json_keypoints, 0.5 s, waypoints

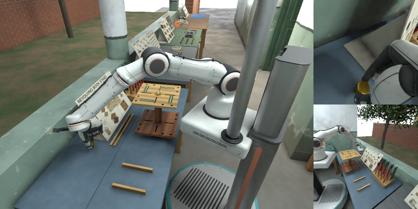R 590 454 49, 1 0 -100, 69 -72 0, 16, tips 21 40 177, 22 90 178, 10 63 89, -14 61 80, -31 60 72. Base. Camera -196 832 816, 53 -65 -55, -78 -62 -1
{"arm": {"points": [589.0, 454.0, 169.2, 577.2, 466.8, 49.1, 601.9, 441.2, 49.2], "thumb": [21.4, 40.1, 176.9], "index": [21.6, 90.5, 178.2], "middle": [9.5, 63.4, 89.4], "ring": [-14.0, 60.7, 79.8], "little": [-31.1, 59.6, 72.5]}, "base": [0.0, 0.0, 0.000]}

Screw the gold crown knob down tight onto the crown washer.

{"arm": {"points": [547.2, 428.8, 256.9, 543.3, 435.6, 136.8, 555.3, 419.6, 137.2], "thumb": [22.5, 53.8, 173.8], "index": [23.5, 77.6, 174.6], "middle": [9.4, 63.0, 89.6], "ring": [-14.2, 61.5, 79.4], "little": [-30.5, 59.5, 72.4]}, "base": [0.0, 0.1, 0.000]}
